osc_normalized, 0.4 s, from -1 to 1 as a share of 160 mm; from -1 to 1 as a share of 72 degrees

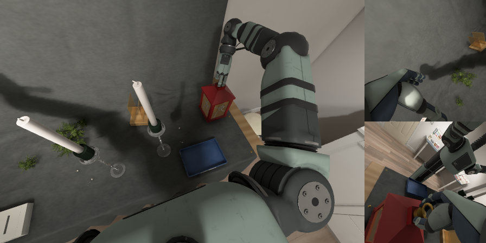R 510 -358 237, -1 0 -100, -79 61 0, 22, tips 14 23 104, 21 57 105, 6 58 105, -8 36 47. L 419 552 520, 0 0 -100, -98 19 0, 81, tips 13 10 103, 18 -89 104, 3 -90 105, -11 -90 102. Base. Head -20 59. Camera 118 -23 686, 48 -18 -86, -34 -94 0

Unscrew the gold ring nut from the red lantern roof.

[-0.001, 0.006, -0.002, 0.000, 0.001, -0.231, 0.30, -0.001, -0.034, 0.004, 0.001, 0.032, 0.001, -0.001, 0.032, 0.001, 0.000, 0.000, 0.000, 0.001, 0.003, -0.002, 0.000, 0.000, 0.000, -1.00, 0.000, 0.000, 0.000, 0.000, 0.000, 0.000, 0.000, 0.000, 0.000, 0.000, 0.000, 0.000, 0.000, 0.000, 0.000, 0.000, 0.000]
